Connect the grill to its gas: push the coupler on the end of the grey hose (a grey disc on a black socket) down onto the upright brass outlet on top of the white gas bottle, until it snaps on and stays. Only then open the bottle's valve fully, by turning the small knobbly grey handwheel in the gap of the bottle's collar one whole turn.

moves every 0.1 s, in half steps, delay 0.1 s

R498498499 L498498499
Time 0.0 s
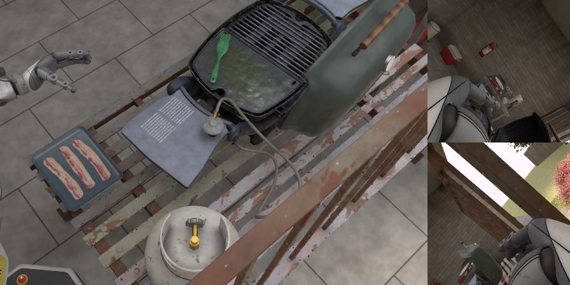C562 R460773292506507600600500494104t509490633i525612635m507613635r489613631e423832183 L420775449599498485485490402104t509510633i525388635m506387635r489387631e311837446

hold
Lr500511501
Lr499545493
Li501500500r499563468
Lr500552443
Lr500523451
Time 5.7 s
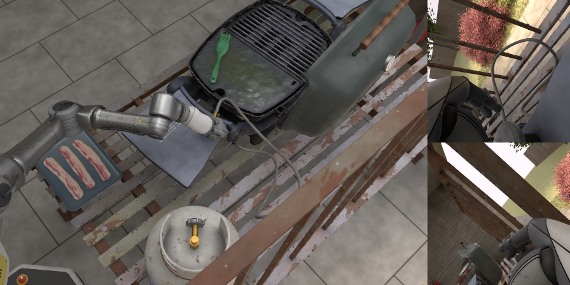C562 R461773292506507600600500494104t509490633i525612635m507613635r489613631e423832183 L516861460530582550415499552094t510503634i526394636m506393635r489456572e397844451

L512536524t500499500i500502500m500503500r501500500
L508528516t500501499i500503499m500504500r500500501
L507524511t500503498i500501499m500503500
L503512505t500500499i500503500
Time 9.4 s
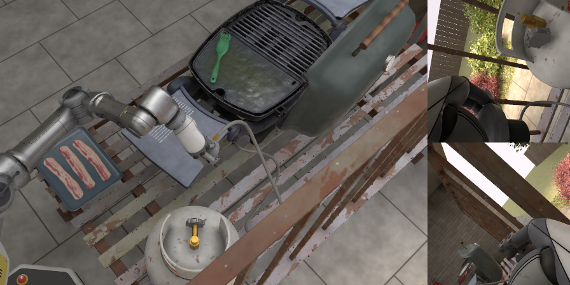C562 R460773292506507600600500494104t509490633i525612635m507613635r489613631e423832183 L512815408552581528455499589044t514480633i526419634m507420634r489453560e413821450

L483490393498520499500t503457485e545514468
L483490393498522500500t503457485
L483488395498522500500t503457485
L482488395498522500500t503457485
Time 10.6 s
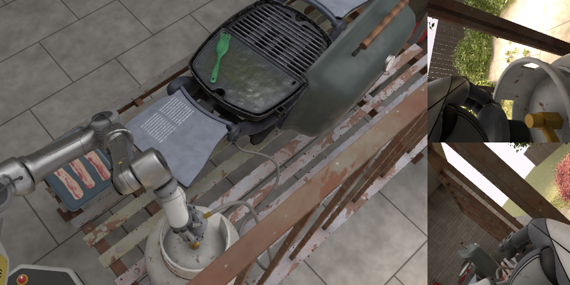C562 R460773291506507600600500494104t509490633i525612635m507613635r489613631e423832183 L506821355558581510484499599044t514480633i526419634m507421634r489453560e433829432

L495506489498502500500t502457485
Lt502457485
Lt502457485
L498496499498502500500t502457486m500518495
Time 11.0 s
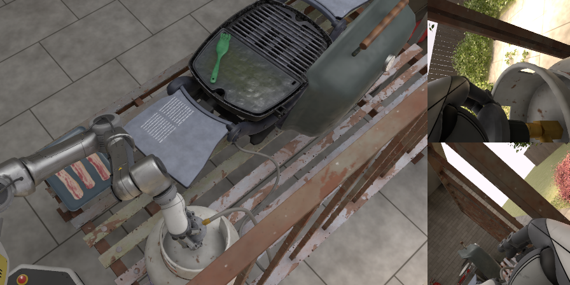C562 R460773291506507600600500494104t509490633i525612635m507613635r489613631e423832183 L505822353558581510485499599043t514480633i526419634m507421634r489453560e434829432

Lt502457486
L500498494497502505500t502457485
L505500488498502515500t502457485
L507506486498500517500t502457485
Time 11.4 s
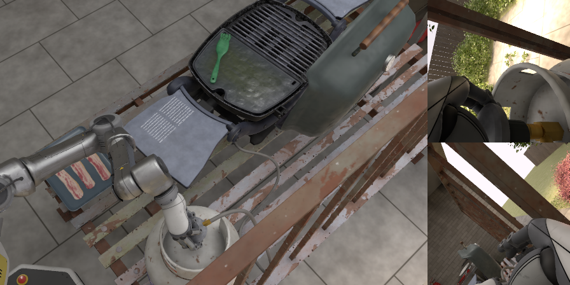C562 R460773292506507600600500494104t509490633i525612635m507613635r489613631e423832183 L506823352554584508486500599043t514480633i527419634m508420634r489453560e435829430

L504510491t502457485i496523495
L499514496t502457485
L496512501t502457485
L496514501t502457486
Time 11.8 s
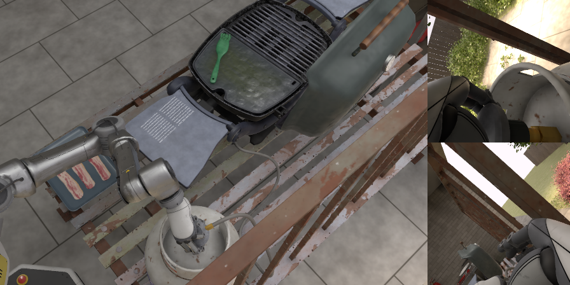C562 R460773291506507600600500494104t509490633i525612635m507613635r489613631e423832183 L507826351551586509485499599043t514480633i526419634m508421634r489453560e436829429

L498516500t502457486
L498520500t502457486
L500524500t502457485
L502530501t502458486e496526493
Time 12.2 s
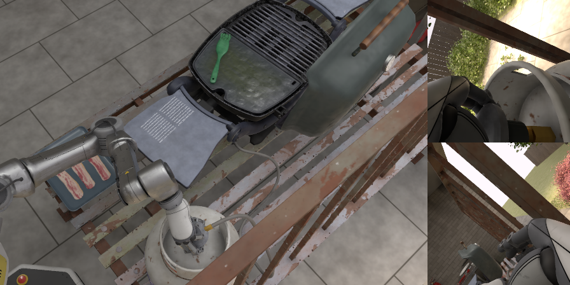C562 R460773291506506600600500494104t509490633i525612635m507613635r489613631e423832183 L507829351552585508485499599041t514478632i526420634m507421634r489453560e435832430

L505536505t501459486e495526495
L505536505t501460487
R500500502 L506544507t504460487i497521496m499518494
L508550506t504460487
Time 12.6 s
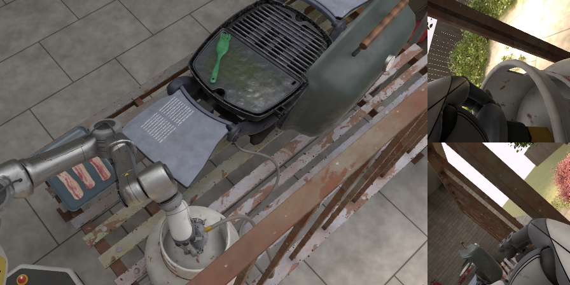C562 R459773291506506600600500494104t509490633i525612635m507613635r489613631e423832183 L507831351553585508485500599040t514477632i526420634m508422634r489453560e434834429

L508552508t504460487
L508550508t504460487
L508546508t504460487
L506536507t504460487
L503518503t504460487
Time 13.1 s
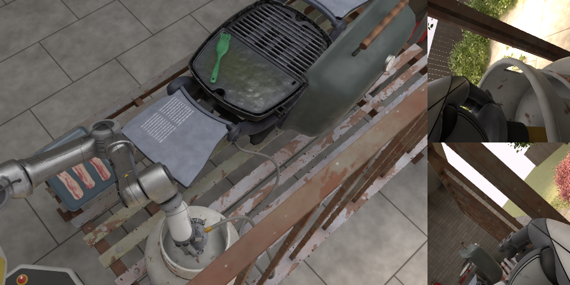C562 R459773291506506600600500494104t509490633i525612635m507613635r489613631e423833183 L507832351553585507485500599039t514477632i526420634m507422633r489453560e434835429

L500504502t504460487
L498490500t504460487
L498486500500500502500t504460487
L496484501t504460487
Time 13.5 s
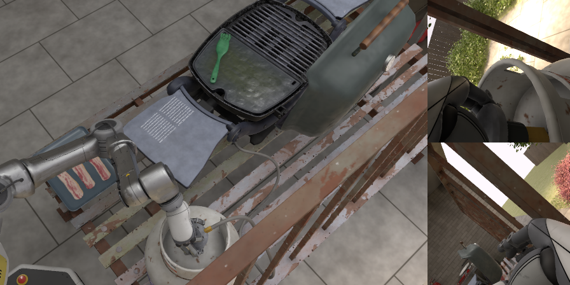C562 R461774291506507600600500494104t509490633i525612635m507613635r489613631e423832183 L507832351551586508485500599040t514477632i526420634m507422633r489453560e434834429

Lt504460487
Lt504460487
Lt504460487
L498490499502500500500t502479496i499511499m499509498
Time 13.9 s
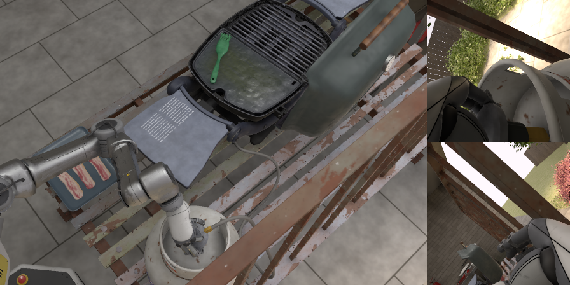C562 R461773291506507600600500494104t509490633i525612635m507613635r489613631e423832183 L507832351550586508485500599040t514477632i526420634m507422633r489453560e434833429

L499494496t500501500i500501500m500501500
L499496496i500499500m501500500
Lm501500500
Lt500498500m500499500
Li500499500
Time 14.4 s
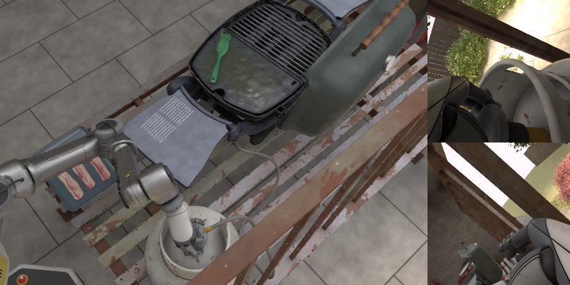C562 R460773291506507600600500494104t509490633i525612635m507613635r489613631e423832183 L507832350551586509485499599046t513482632i526418634m507420634r489453560e435833429

Lt500502500i499495500m500495500
Lt499507501i499490501m500489501r500502505
L498498499t498512501i499487501m499483501
Lt497516501i500488501m499486501r500501506
Li500490500m500489500r500501506
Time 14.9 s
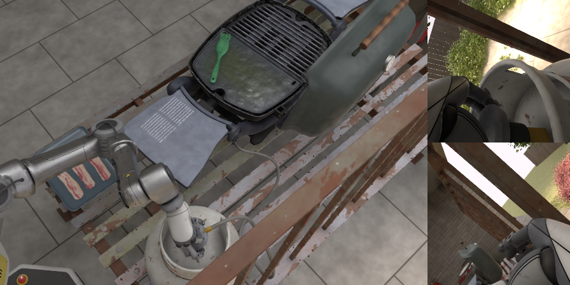C562 R460773291506506600600500494104t509490633i525612635m507613635r489613631e423832183 L507832350551586509485499599069t512491633i525405635m507406635r489455565e435833429

Lt499507500i500495500m500495500r500501505
Lt499507500r500501504
Lt499508499
Lt499509499r500500503
hold
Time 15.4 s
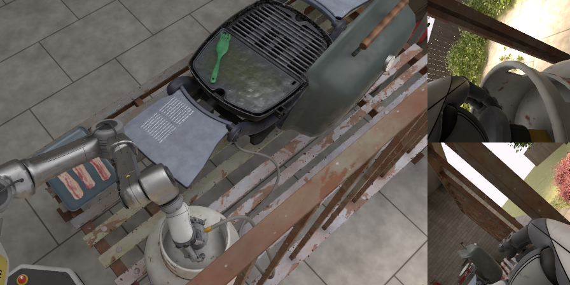C562 R460773291506506600600500494104t509490633i525612635m507613635r489613631e423832183 L507831350551586508485499599080t511495634i525398635m507399635r489457570e435833429

L497482505496500501500t498513498i500497500m500497500
L493446506490498502500t499508499r501500502
L487416507484498504500t500501500r501500500
L485406508483498504500t500497501r500500499
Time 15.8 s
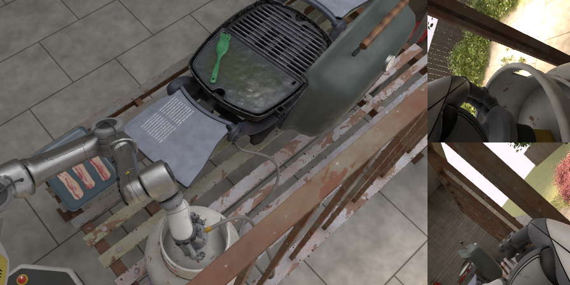C562 R461774292506507600600500494104t509490633i525612635m507613635r489613631e423832183 L506824351550587505485503599094t509507633i526396635m507396635r490456573e436829430

L488418518479496505500e503478503
L491440531473494509500t500498500
L497466546468494510500t500499500
L500484556465494509500
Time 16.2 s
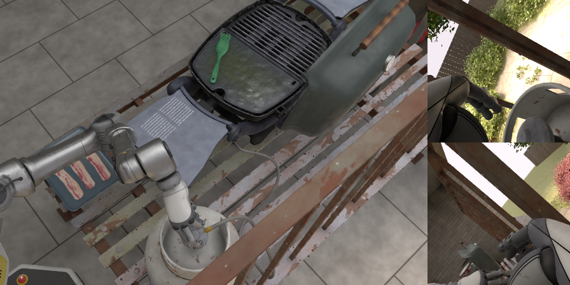C562 R460773291506506600600500494104t509490633i525612635m507613635r489613631e423832183 L504809355546588491481520596091t510503634i525395635m507396635r489456572e433827433

L503496561463494509500t500497500i500504500m500504500
L504502563463494509500t501494500i500507500m500507500
L504504563463494509500t501491500i500510500m500510500
L501506562466494511500t502490500i500510500m500510500
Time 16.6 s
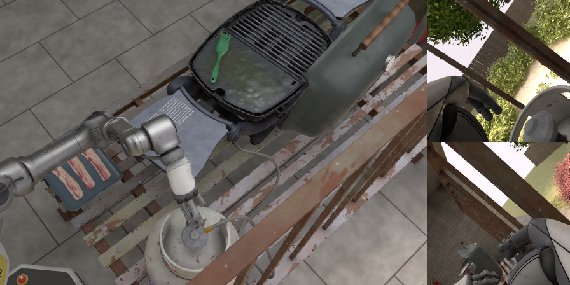C562 R460773291506507600600500494104t509490633i525612635m507613635r489613631e423832183 L504809367541586469475543587081t511498634i525401635m507401635r489456572e424836438

L503506561466494511500t502490500i500505500m500505500
L503506559463494509500t501496500i500505500m500505500
L501510553463494509500t500501500i500501500m501500500
L500512548466494511500t500491500i500506500m500506500r500500498
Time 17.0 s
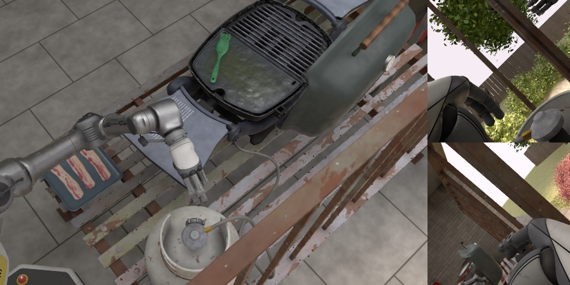C562 R460773291506507600600500494104t509490633i525612635m507613635r489613631e423832183 L505810379537577448468563571063t512489634i525410635m507410635r489456572e417845439

L500516539466494511500t500499500i500501500m500501500r500500499
L498518533463494509500t500493500i500504500m500503500
L496524526463494509500t500502500i500499500m500499500r500500501
L495532520466494511500
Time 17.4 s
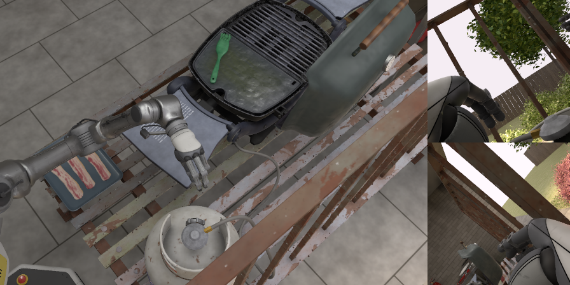C562 R460773292506507600600500494104t509490633i525612635m507613635r489613631e423832183 L505813387535564431460576551055t513484634i525413635m507412635r489456571e411856436

L491544506466494511500
L488552493463494509500
L486560477463494509500
L482564463463494509500
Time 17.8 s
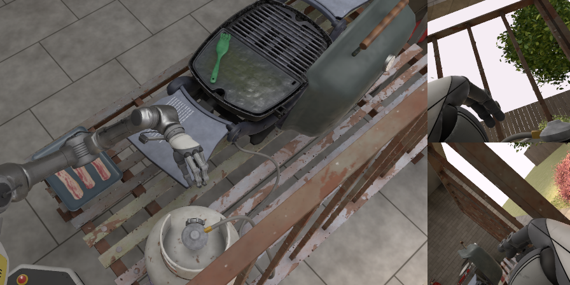C562 R460773292506507600600500494104t509490633i525612635m507613635r489613631e423832183 L503822387534546418453584527059t513486634i525412635m507411635r489456571e403871429

L483568457463494509500
L482568455463496509500
L485554465473496507500
L491526482486498503500
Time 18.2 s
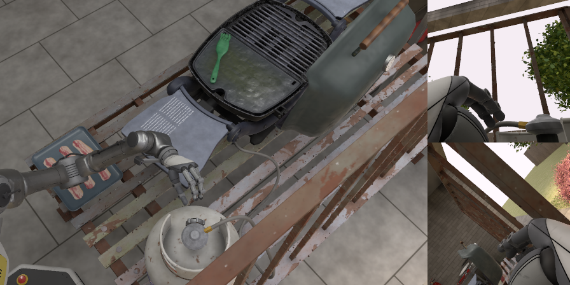C562 R460773291506507600600500494104t509490633i525612635m507613635r489613631e423832183 L500836378535525410446584503059t513487634i525412635m507411635r489456571e393886415

hold
hold
hold
hold
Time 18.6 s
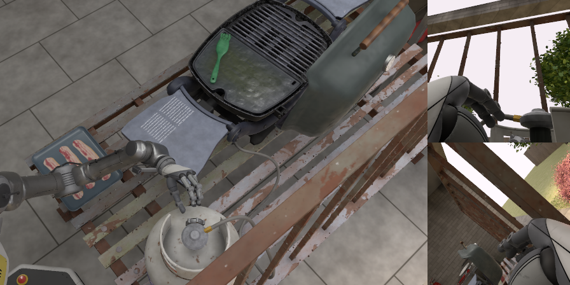C562 R460773291506507600600500494104t509490633i525612635m507613635r489613631e423832183 L500837377535523409446584500059t513487634i525412635m507411635r489456571e392887414

L503502481501500496500t500499500
L511508462500500492500i500501500m500501500
L514510457499500490500
L512510460500500492500
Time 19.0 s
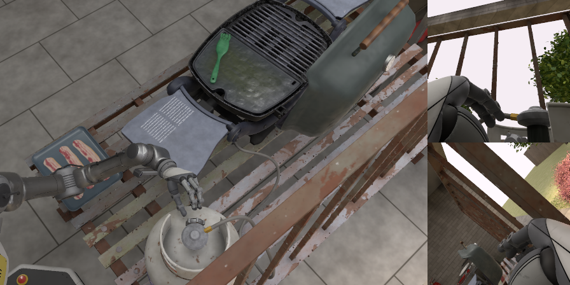C562 R460773291506507600600500494104t509490633i525612635m507613635r489613631e423832183 L502838372536521409449586500058t513486634i525412635m507412635r489456571e395888409

L510508466
L508504473t500498500i500502500m500502500
L502500485t501495500i500505500m500505500
Lt501492500i500508500m500508500
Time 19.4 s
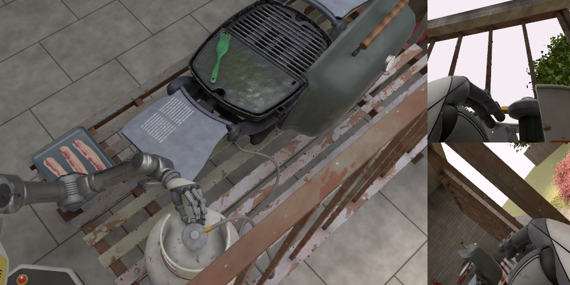C562 R460773291506507600600500494104t509490633i525612635m507613635r489613631e423832183 L504840366537521409451587500055t513485634i525414635m507413635r489456571e396889406

Lt500501500i500510500m500510500
L498498500t500492499i500503499m500502499
Lt502473495i499511498m500509497r500500497
Lt504457487i498518496m499516494
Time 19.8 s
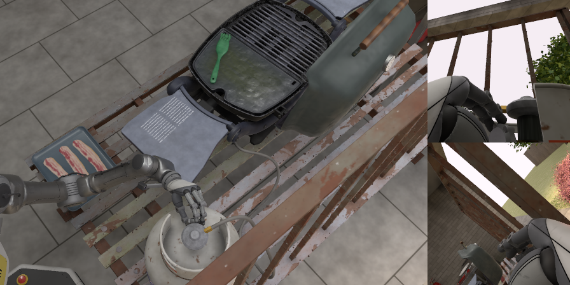C562 R460773291506507600600500494104t509490633i525612635m507613635r489613631e423832183 L504840365537521409451587500049t513484634i526418635m507419635r489456571e396889406

Lt505454484i497522495m499520493r500500497
L498496500500500502500t505453483i497525494m499523492r500500497
L500494500500500516500t505454483r500500497
L502492501501500535500t505454483i497523494r500500497
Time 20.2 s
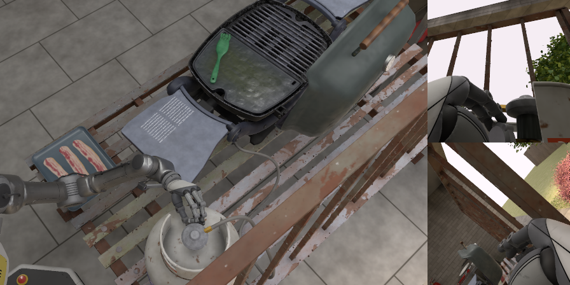C562 R460773291506507600600500494104t509490633i525612635m507613635r489613631e423832183 L504840365536522409450587501045t513481634i527420635m506419635r489456567e396889407

L504492501499500554500t505454483r500499497e498466566
L506490500500498564500t505454483r500499497e508456570
L506490500501498570500t505454483i496519495r500499497e518450563
L509492502501498570500t505455484r500499497e532448552
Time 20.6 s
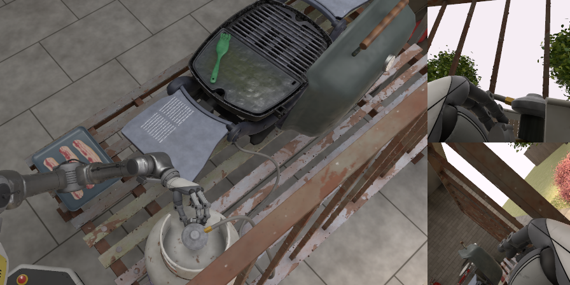C562 R460773291506507600600500494104t509490633i525612635m507613635r489613631e423832183 L504840365524534409420560501044t513480634i528422635m506419635r489455563e397880422

L511492501500498572500t505456484e542444543
L511492501500498572500t505456484i496518495m500522492r500499499e549440537
L511494501502498572500t505457485m500521493
L511496501502498572500t504457485i496517495
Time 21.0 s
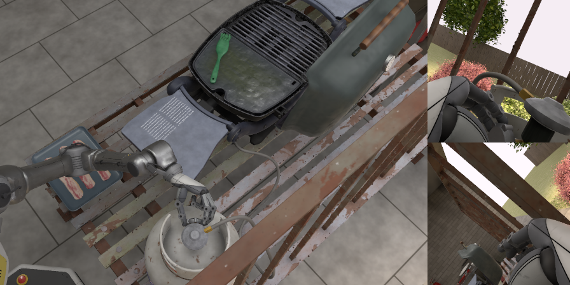C562 R460773291506507600600500494104t509490633i525612635m507613635r489613631e423832183 L506839365504541409401513501044t513481634i527423635m506419635r489454560e406868430

L511496501502498572500t504458486r500499500
L511498501502498572500t504458486
L511500501504498571500t504457486
L508500500503498569500t504457486
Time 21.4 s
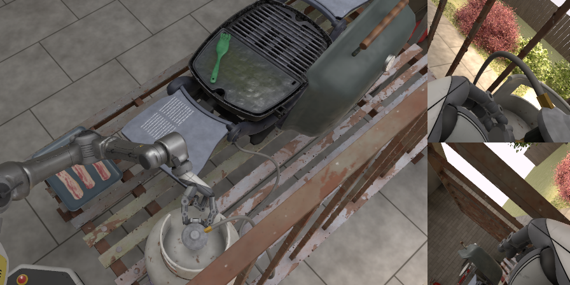C562 R460773291506507600600500494104t509490633i525612635m507613635r489613631e423832183 L507840365483538409408462501044t513481634i527423635m505419635r489453560e418853434

L508500500503498559500t504457485m501521493
L506500500502500547500t504457485
L502498501503500526500t504457486
L502496501502500510500t504457486i497516496
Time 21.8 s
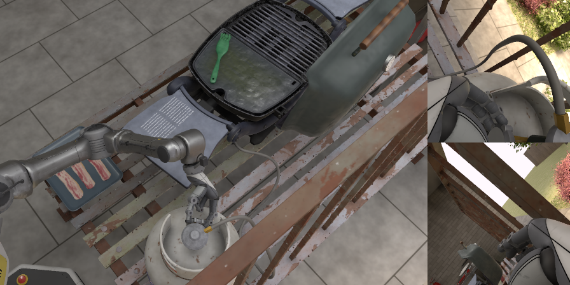C562 R460773291506507600600500494104t509490633i525612635m507613635r489613631e423832183 L507840365470529409429429501044t513481634i526423635m506419635r489453560e425845432

Lt504457486
Lt504458486
Lt503468491i498512497m500516495
Lt501489498i499504499m500506498
L500496500t500501500i500499500m500499500
hold
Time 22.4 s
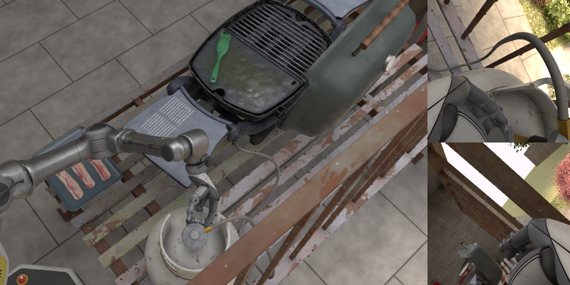C562 R460773291506507600600500494104t509490633i525612635m507613635r489613631e423832183 L508840366469530410430428500045t513482634i526423635m506418636r489453560e426845432

Li500499500m500499500
Lt500499500i500499500m500499500
Lt500501500i500497500m500497500
L498498499t499505499i500493500m500494499r500501503
Li500493500m501493499r500503506
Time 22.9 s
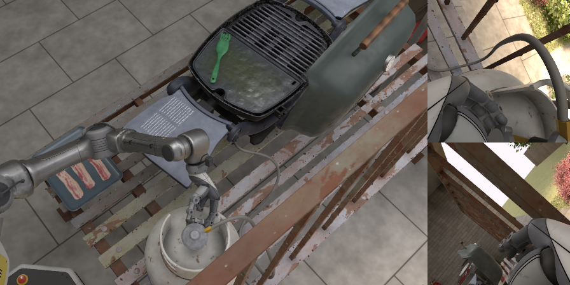C562 R460773291506507600600500494104t509490633i525612635m507613635r489613631e423832183 L508840366469530410430428500051t513484634i526420635m506415636r489453561e426844432

Lt500502500i499495500m500496500r500503507
L498498499500500498500i499497500r500502507
L496496501499500482500t500502500i500494500m500496500
L492494502499500463500m500495500r500500503
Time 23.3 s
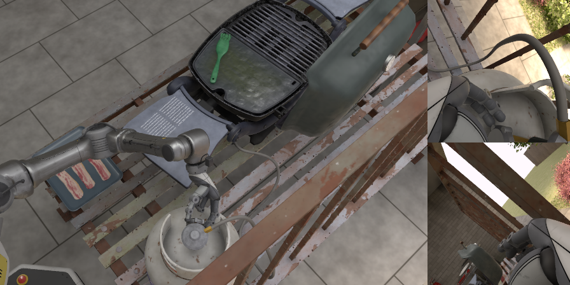C562 R460773291506507600600500494104t509490633i525612635m507613635r489613631e423832183 L508840366470530409429429500060t512488634i526413635m506410635r489457569e425845433

L490494501498500445500t500502500i500497500m500498500
L487494499499500430500m500501500e448566499
L487494499499500424500m500502500
L487496499497500424500
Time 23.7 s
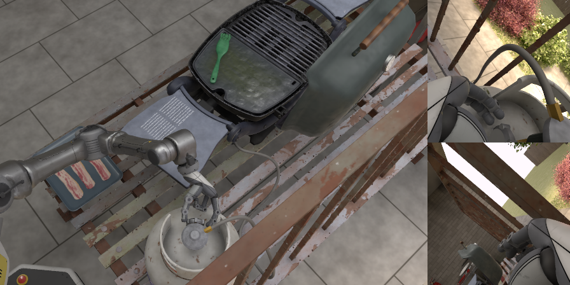C562 R460773291506507600600500494104t509490633i525612635m507613635r489613631e423832183 L507839366485540410406465500066t512490634i526409635m507407635r489457571e414857434

L487498499497500424500
L487500499497500424500
L487502499497500424500
L487504499495500425500
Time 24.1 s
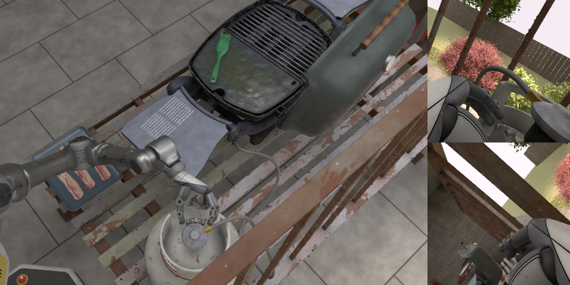C562 R460773291506507600600500494104t509490633i525612635m507613635r489613631e423832183 L506839366508543410402520501066t512490634i526409635m507408635r489457571e402872428

L487504499495500425500
L490504501496500427500t500498500i500502500m500502500e471556443
L492506500498500436500t501494500i500506500m500505500
L496504499498500451500t501491500i500509500m500508500
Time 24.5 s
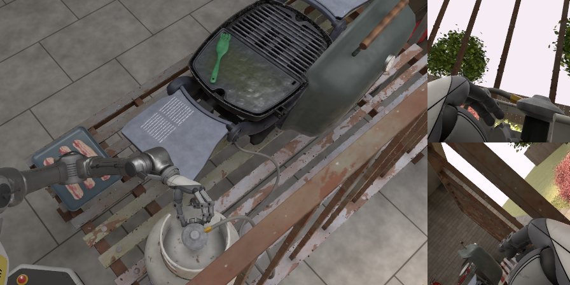C562 R460773291506507600600500494104t509490633i525612635m507613635r489613631e423832183 L504840366528532409426567501063t512489634i526410635m507409635r489457571e395884418

L496502499497500472500t502490500i500511500m500510500
L498500499498500492500t500499500i500511500m500511500
L500496498500502516500t500502500i500504500m500505500
L501494498501502537500t500492499m500503499
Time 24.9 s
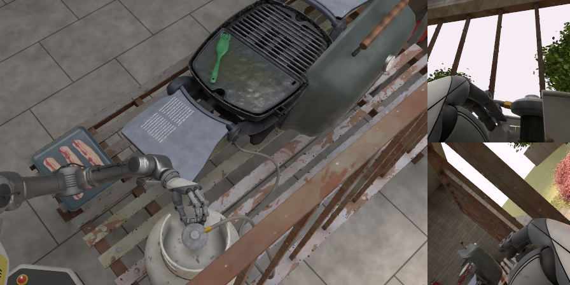C562 R460773291506507600600500494104t509490633i525612635m507613635r489613631e423832183 L504840366533526409437578500049t513485634i526420635m507419636r489457571e395885415

L504494499502500557500t502471495i499509498m500510497r500500497
L506494499501500570500t505455487i498517496m499519494e523446558
L508492498501500576500t505454484i498520494m499522492r500500497
L508492498501498576500t505454483i498524493m499525491r500500497
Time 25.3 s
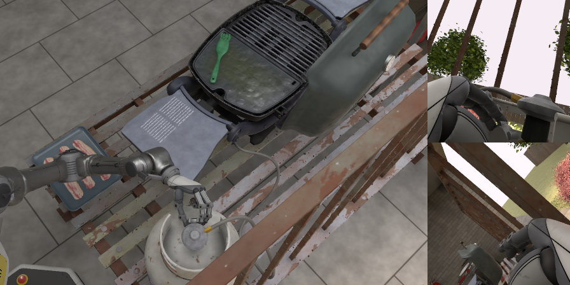C562 R460773292506507600600500494104t509490633i525612635m507613635r489613631e423832183 L505840366518538409410545501045t513481634i525421635m507419635r489457568e399874427

L510492499503498576500t505454483r500500497
L510494499503500576500t505454483i497523494m498524492r500500497
L510496499503500576500t505453483i497522494r500499497
L508496500502500574500t505453483i497521494m498522492r500499497
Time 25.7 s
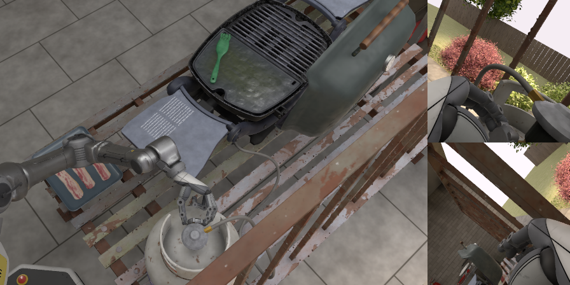C562 R460773292506507600600500494104t509490633i525612635m507613635r489613631e423832183 L506840366495542409400490501044t513482634i525423635m508420635r489456565e410859435

L508498500502500574500t505455484i498520494m498521493r500499497
L508498500502500574500t505457485m498520493
L506498500502500564500t505458486i499518495m499519494r500499498
L504498499502500549500t504459487
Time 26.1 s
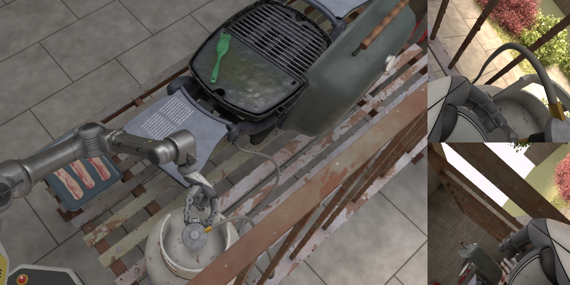C562 R460773291506507600600500494104t509490633i525612635m507613635r489613631e423832183 L507840366475534409419441500044t513482634i525423635m507420635r489455561e422846435

L502496500501500529500t504459487r500498499
Lt504459487
Lt504460487
Lt504460487
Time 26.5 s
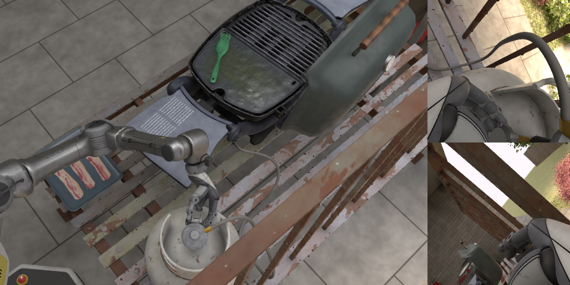C562 R460773292506507600600500494104t509490633i525612635m507613635r489613631e423832183 L507840366469529409431428500044t513482634i525422635m508420635r489453560e425843434

Lt503469492i499514497m499515496
Lt501489499i500505499m499505499
Lt500501500i500499500m500499500
L500494500
Li500499500
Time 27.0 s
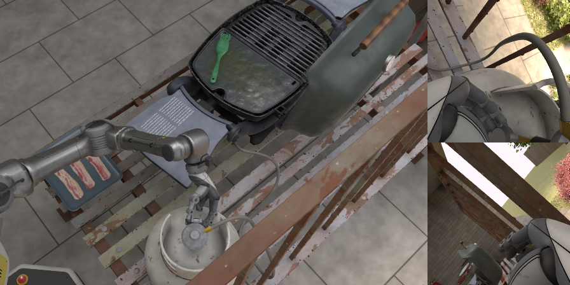C562 R460773291506507600600500494104t509490633i525612635m507613635r489613631e423832183 L508840366469530409431428500050t513485634i525420635m507418636r489453560e425842434

Lt500499500m500499500
Lt500501500i500498500m500498500
Lt499504500i500494500m500494500r500502503
Li500491500m500493500r500503507
L498498499t500501500i500495500m500496500r500503507
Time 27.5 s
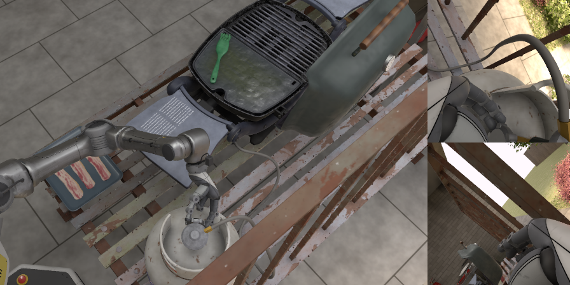C562 R460773291506507600600500494104t509490633i525612635m507613635r489613631e423832183 L508840366469529409431428500059t512488634i525414636m507412636r489455563e425842434

L498498499501500498500i500498500r500501506
L495496497500500484500t500502500i500497500m499497500r500500504
L493494498499500465500r500500503
L491494498499500449500e462548504
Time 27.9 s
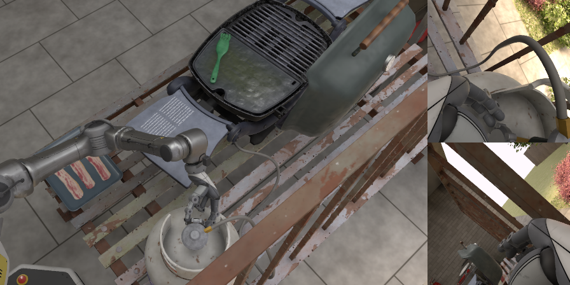C562 R460774291506507600600500494104t509490633i525612635m507613635r489613631e423832183 L508840366473533410422437500064t512490634i525409636m507409636r489456570e422845435

L489494499498500436500r500500501
L487494499497500431500
L487496499497500431500
L489498499499500430500
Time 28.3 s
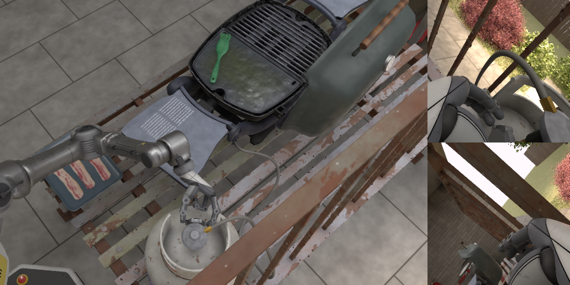C562 R460773291506507600600500494104t509490633i525612635m507613635r489613631e423832183 L507839366491542410402480500066t512490634i525409635m506408636r489456571e411858435

L489500499499500430500
L487500499497500431500t500499500
L487502499497500431500
L489502499497500431500
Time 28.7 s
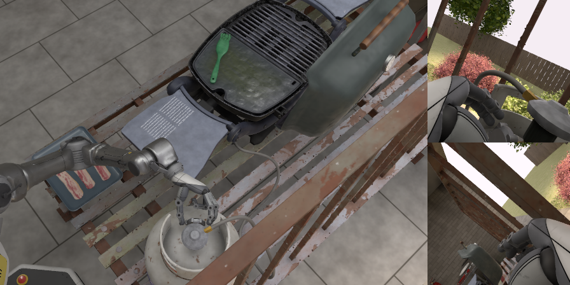C562 R460773291506507600600500494104t509490633i525612635m507613635r489613631e423832183 L505839366512541410405530501065t512490634i525409635m506408636r489456571e400871430

L489504499497500433500i500501500m500502500
L491504498497500441500t501496500i500505500m500505500
L494504500497500455500t501493500i500508500m500509500
L498502499498500476500t502490500i500510500m500510500
